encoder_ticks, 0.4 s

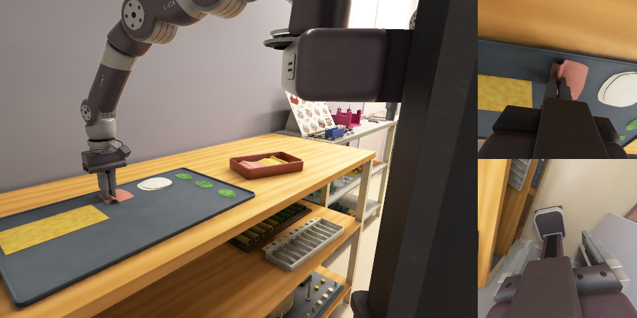R joints -11 13 37 119 0 11 11, 321 -139 1098, 0 0 -100, 0 -100 0, 94. L joints 67 93 0 51 0 36 -18, 257 653 879, 0 0 -100, 76 -66 0, 8. Torso joints 928. Base. Camera -437 267 1195, 96 5 -29, 5 -100 2
1927,2201,2465,3405,2050,2170,2167,94,2809,3104,2050,2625,2045,2461,1847,8,928,0,0,2048

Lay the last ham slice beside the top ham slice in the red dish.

1926,2201,2465,3404,2049,2171,2169,94,2810,3111,2049,2619,2053,2464,1841,2,928,0,0,2048
